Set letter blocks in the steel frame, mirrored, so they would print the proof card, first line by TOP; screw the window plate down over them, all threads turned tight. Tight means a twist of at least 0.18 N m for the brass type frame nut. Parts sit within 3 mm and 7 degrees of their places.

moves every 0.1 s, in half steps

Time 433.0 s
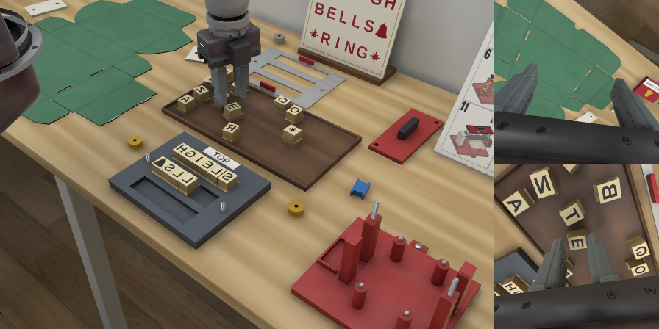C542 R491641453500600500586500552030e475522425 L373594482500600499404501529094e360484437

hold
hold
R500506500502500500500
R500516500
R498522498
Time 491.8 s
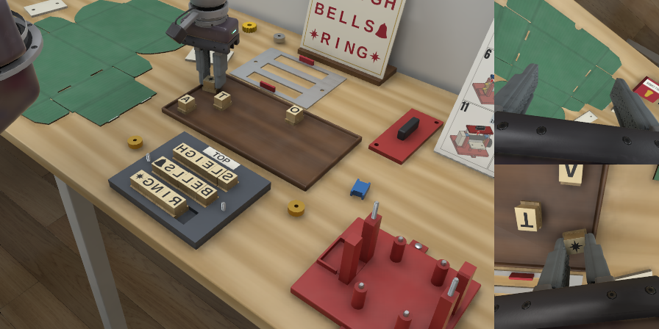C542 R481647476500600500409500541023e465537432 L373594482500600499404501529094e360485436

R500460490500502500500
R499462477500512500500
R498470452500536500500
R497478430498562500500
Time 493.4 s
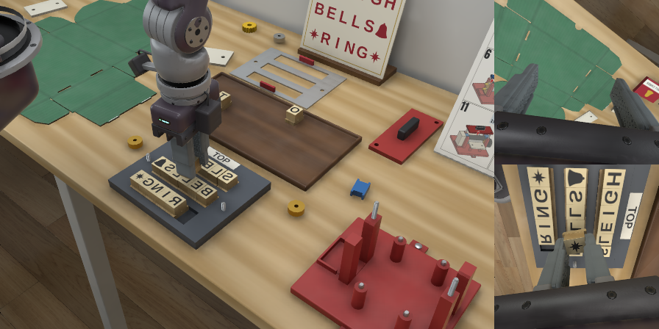C542 R479637398501600504552496585023e487512404 L373594482500600499404501529094e360485436

R496506423511530488500
R499508451508522492500
R499518475
R500524492502502498500
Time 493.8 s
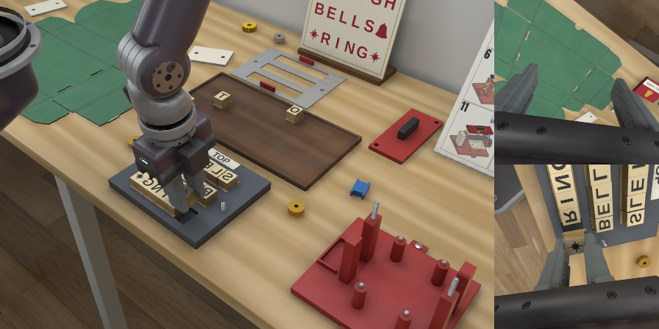C542 R479640386508599509565488575023e495518393 L373594482500600499404501529094e360485437

R498516498
R498504500
hold
hold
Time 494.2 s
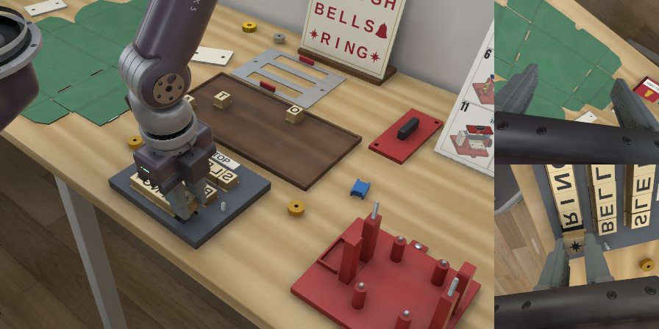C542 R479642386508599510565487575023e496521392 L373594482500600499404501529094e360485437

R496508501
R493516505
R493516505
R496512501
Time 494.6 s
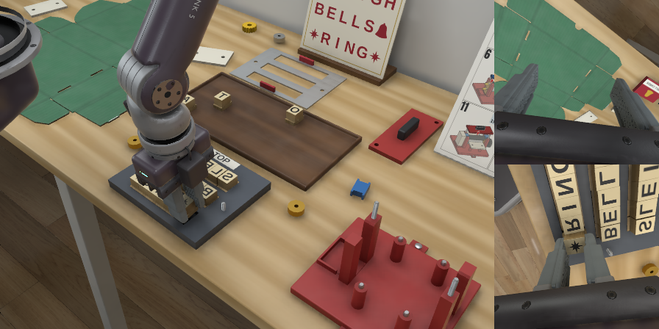C542 R478645387508599510565487575023e495524394 L373594482500600499404501529094e360485437

R498506498
R497502495500500502500
R497500497492500507500
R498502500487500512500
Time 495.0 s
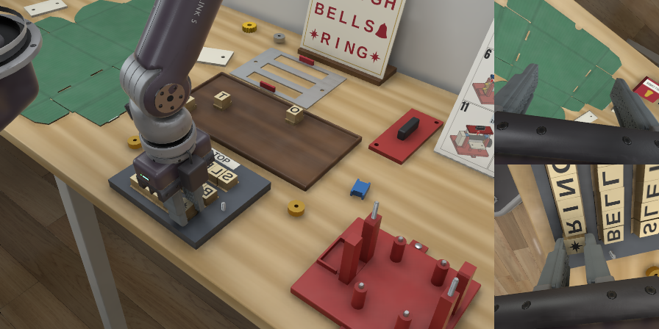C542 R478646387506600507565491575023e495525395 L373594482500600499404501529094e360485436

R500506500490500510500
R500506500492500507500
R500504500495500503500
hold
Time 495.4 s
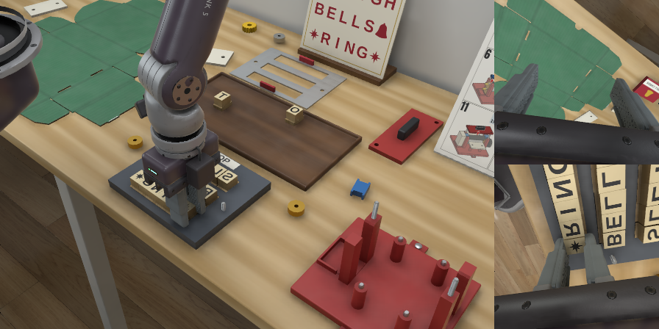C542 R478648387500600501566499575023e495524397 L373594482500600499404501529094e360485436

hold
hold
R498500498500500500510
R498500498500500500507
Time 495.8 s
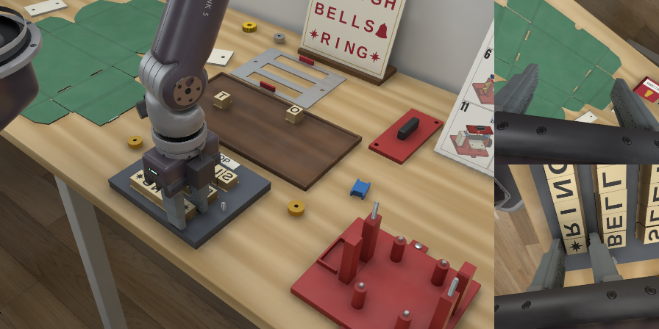C542 R478648387500600501566500575033e495524397 L373594482500600499404501529094e360485437

hold
hold
R498490500
R498476500
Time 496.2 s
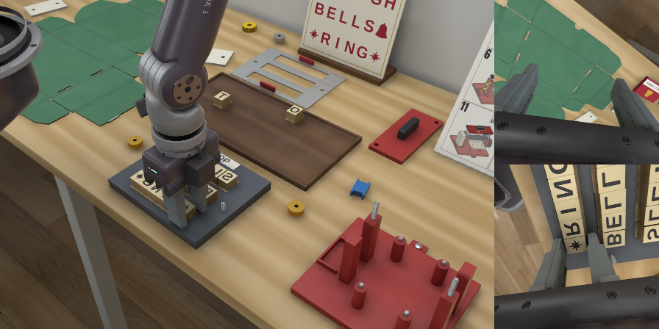C542 R478647387500600501566500575030e495524397 L373594482500600499404501529094e360485437

R501470506500498500500
R506472518500492500500
R514478540500486500516
R524486569500480500500
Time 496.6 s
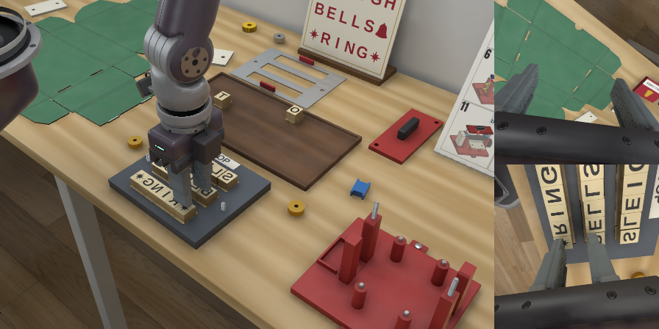C542 R480641394500600500560500580043e492517400 L373594482500600499404501529094e360485437

R533490593500476500500
R537492611500476500500
R540496617500476500500
R542498618500474500500
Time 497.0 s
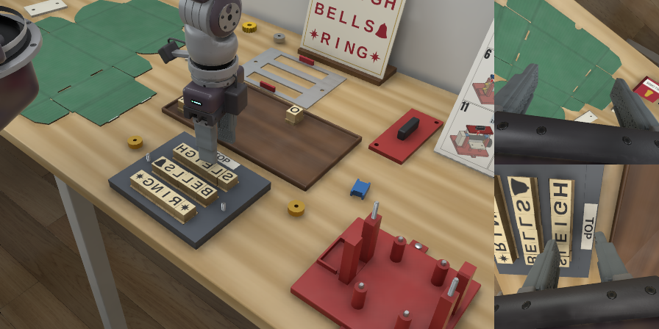C542 R488640419500600500543500590046e484514411 L373594482500600499404501529094e360485436

R543498620502456500500
R541498620502426500500
R539500619502406500500
R541500620502400500500
